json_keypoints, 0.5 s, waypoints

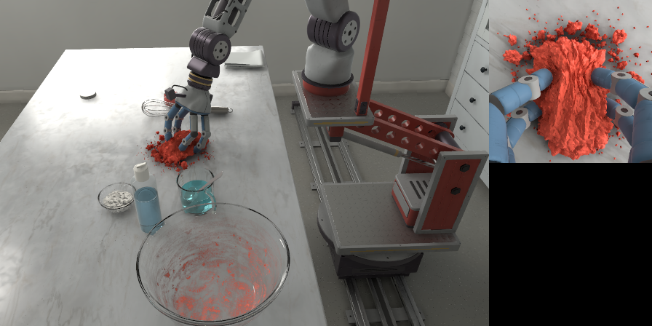R 740 401 24, 33 28 -90, 66 -75 0, 38, tips 19 -25 146, 18 29 145, -18 39 146, -18 -37 146. Base. Camera 619 1313 645, -3 -79 -61, -100 4 0
{"arm": {"points": [700.8, 367.0, 132.3, 720.8, 422.6, 24.1, 758.7, 379.3, 24.1], "thumb": [18.7, -25.1, 145.6], "index": [18.4, 28.5, 145.5], "middle": [-18.4, 39.4, 146.5], "ring": [-18.4, -36.8, 146.1]}, "base": [0.0, 0.0, 0.000]}

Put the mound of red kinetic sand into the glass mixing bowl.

{"arm": {"points": [698.8, 368.6, 167.5, 727.5, 414.1, 59.1, 748.0, 390.6, 59.1], "thumb": [18.4, -9.5, 142.7], "index": [18.4, 9.2, 141.7], "middle": [-18.4, 21.2, 143.5], "ring": [-18.4, -18.5, 143.2]}}
